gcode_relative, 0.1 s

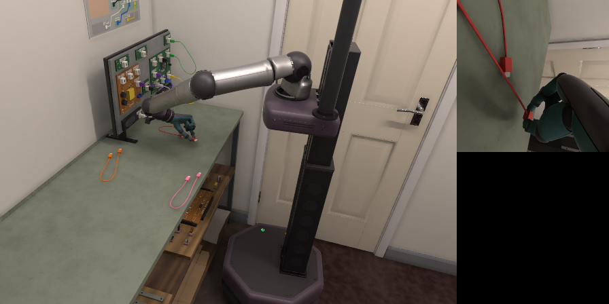R 471 -50 888, -64 20 -75, -33 -94 3, 5, tips 13 32 124, 16 60 126, 6 44 64, -10 41 58, -22 41 52. Base. Camera 120 1258 1667, 11 -84 -53, -98 -17 7

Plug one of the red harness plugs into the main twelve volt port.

G91 G1 X-2.3 Y-1.6 Z17.5 A-0.7 B-2.1 C-2.0 S0.0
M100 (thumb) 0.0 2.2 -1.0
M100 (index) 1.0 -2.9 -2.0
M100 (ring) -0.9 1.1 -0.9
